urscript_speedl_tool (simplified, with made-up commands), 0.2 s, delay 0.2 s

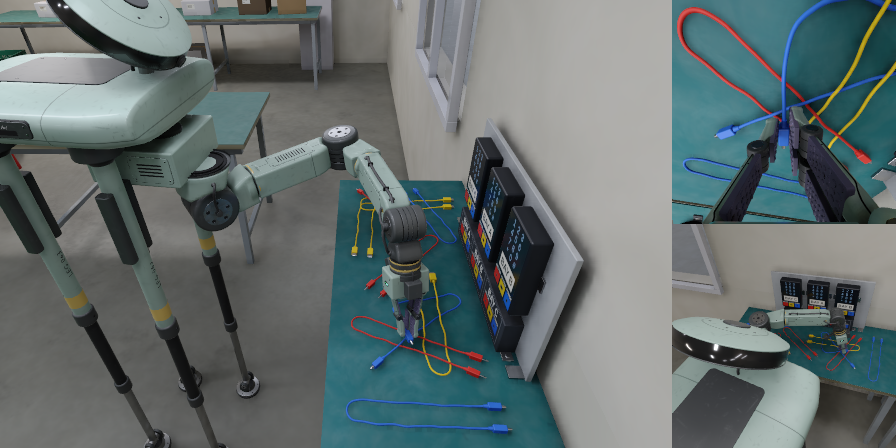R 139 726 603, 6 97 -22, 96 1 29, 11. Base. Camera 777, -1 59 81, 100 2 0

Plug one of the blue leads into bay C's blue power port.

speedl(in_tool([-0.125, 0.159, 0.023, -0.46, -0.02, -1.83]), a=5)
rq_move(255)
set_base([0.000, 0.000, 0.00])
